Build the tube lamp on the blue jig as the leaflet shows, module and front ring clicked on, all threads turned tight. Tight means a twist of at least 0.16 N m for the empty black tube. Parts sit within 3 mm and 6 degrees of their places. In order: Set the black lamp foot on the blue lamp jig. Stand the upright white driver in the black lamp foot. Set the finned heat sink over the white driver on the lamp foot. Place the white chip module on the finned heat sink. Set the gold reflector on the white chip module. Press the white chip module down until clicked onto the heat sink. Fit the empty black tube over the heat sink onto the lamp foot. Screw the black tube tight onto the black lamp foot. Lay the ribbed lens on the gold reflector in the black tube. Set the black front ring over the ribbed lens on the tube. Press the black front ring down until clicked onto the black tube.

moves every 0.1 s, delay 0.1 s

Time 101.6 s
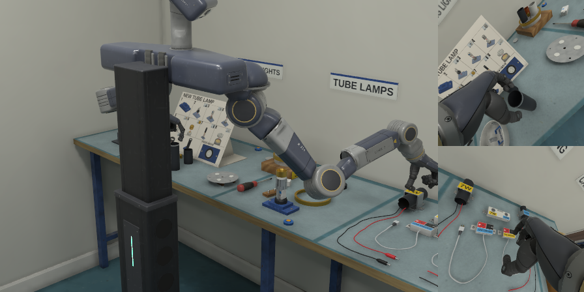C518 R658666646500600500594500535034t515513611i515581612m507543574r490540566l479539559e571640598 L446678820500600500413500451059t515490624i524416626m506416626r490460566l479461559e397614738

L504512505
L503516503
L501518500
L500516499
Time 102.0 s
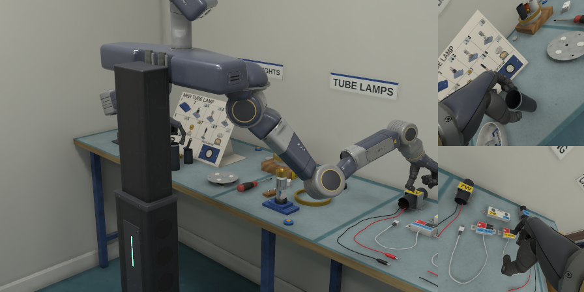C518 R658666646499600500594500535034t515513611i515581612m507543574r490540566l479539559e571640598 L448683822500600500413500451059t515490624i524416626m506416626r490460566l479461559e400616740

L499512499
L499506498
hold
L500499499
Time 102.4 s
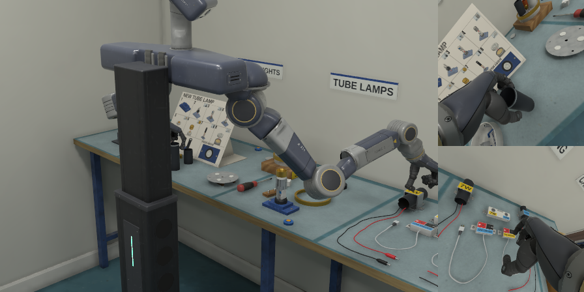C518 R658665646500600500594500535034t515513611i515581612m507543574r490540566l479539559e571640598 L448688822500600500413500451059t515490624i524416626m506416626r490460566l479461559e402619740

Lt500494500i500503500m500505500
Lt500486500i500511500m500512500
Lm500512500
Lt500489500i500512500m500512500
Lt500495499i499502499m500503498
